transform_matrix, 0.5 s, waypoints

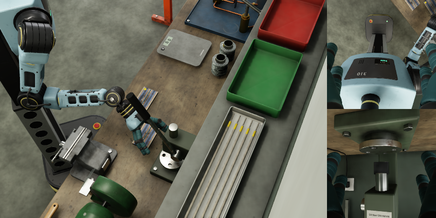R 362 -505 107, 46 -71 -54, 84 54 1, 106, tips 19 -62 132, 19 61 133, -19 61 133, -19 -61 133. L 283 -38 665, 0 0 -100, 0 -100 0, 112, tips 19 66 131, 19 -66 131, -19 -66 131, -19 66 131. Camera 217 -1197 1374, 14 53 -83, 95 -31 -4
right matrix: -0.287 0.842 0.456 0.362 0.458 0.539 -0.707 -0.505 -0.841 0.006 -0.541 0.107; gripper: 0.106; thumb: 0.019 -0.062 0.132; index: 0.019 0.061 0.133; middle: -0.019 0.061 0.133; ring: -0.019 -0.061 0.133
left matrix: 1.000 0.000 -0.002 0.283 0.000 -1.000 0.001 -0.038 -0.002 -0.001 -1.000 0.665; gripper: 0.112; thumb: 0.019 0.066 0.131; index: 0.019 -0.066 0.131; middle: -0.019 -0.066 0.131; ring: -0.019 0.066 0.131

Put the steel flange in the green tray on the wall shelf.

right matrix: -0.212 0.760 0.615 0.396 0.262 0.650 -0.713 -0.564 -0.942 0.010 -0.337 0.078; gripper: 0.112; thumb: 0.019 -0.064 0.131; index: 0.019 0.064 0.131; middle: -0.019 0.064 0.131; ring: -0.019 -0.064 0.131
